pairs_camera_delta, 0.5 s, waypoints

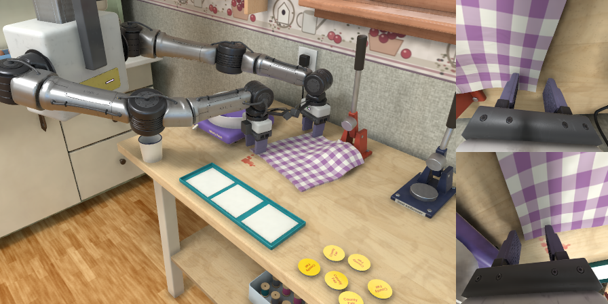R 89 -21 1217, 0 85 53, 47 47 -75, 46. L 291 -77 1309, 1 85 53, -46 -47 75, 45. Base. Camera 1425, -1 -85 -53

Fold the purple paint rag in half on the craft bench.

R: position x=+0 y=+9 z=+5 rotation rx=+0.1 ry=+0.1 rz=+0.0 | L: position x=+1 y=+8 z=+4 | base forward=+0 left=+0 turn_left=+0.0
